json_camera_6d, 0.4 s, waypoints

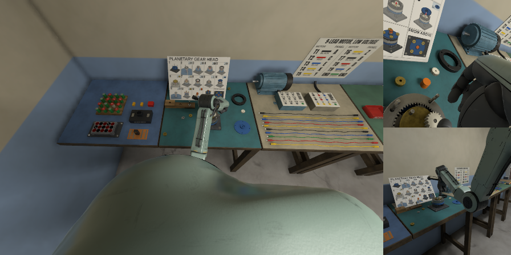R 157 -95 893, 4 48 88, 72 -62 30, 17, tips 22 31 129, 23 82 130, 8 53 89, -14 48 79. Base. Camera 1712, 0 -51 -86
{"arm": {"position": [0.157, -0.095, 0.893], "rotation": [-0.689, -0.620, 0.375, 0.723, -0.620, 0.304], "gripper": 0.017, "thumb": [0.022, 0.031, 0.129], "index": [0.023, 0.082, 0.130], "middle": [0.008, 0.053, 0.089], "ring": [-0.014, 0.048, 0.079]}, "base": [0.000, 0.000, 0.000]}

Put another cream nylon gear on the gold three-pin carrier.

{"arm": {"position": [0.232, -0.121, 0.906], "rotation": [-0.712, -0.602, 0.361, 0.701, -0.636, 0.322], "gripper": 0.020, "thumb": [0.022, 0.029, 0.129], "index": [0.022, 0.084, 0.130], "middle": [0.008, 0.053, 0.090], "ring": [-0.014, 0.048, 0.080]}, "base": [0.000, 0.000, 0.000]}
